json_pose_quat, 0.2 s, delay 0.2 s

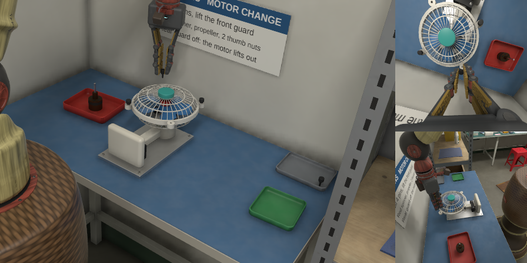R 637 197 972, -1 0 -100, -56 83 1, 11. Base. Camera -215 -705 1565, 63 56 -54, 70 -71 9
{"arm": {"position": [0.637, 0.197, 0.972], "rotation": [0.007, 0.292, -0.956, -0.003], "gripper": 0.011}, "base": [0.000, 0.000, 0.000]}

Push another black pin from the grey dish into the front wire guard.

{"arm": {"position": [0.635, 0.203, 0.960], "rotation": [0.004, 0.293, -0.956, -0.007], "gripper": 0.000}}
